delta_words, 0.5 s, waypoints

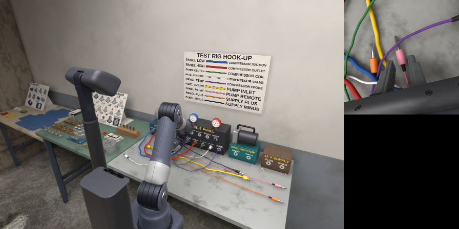R -19 789 1198, -42 87 26, 52 0 85, 25. Base. Camera 1643, -1 41 91, 100 3 0

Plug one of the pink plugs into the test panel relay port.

R left 8 down 17 away 5 tipaway 0 B500500500
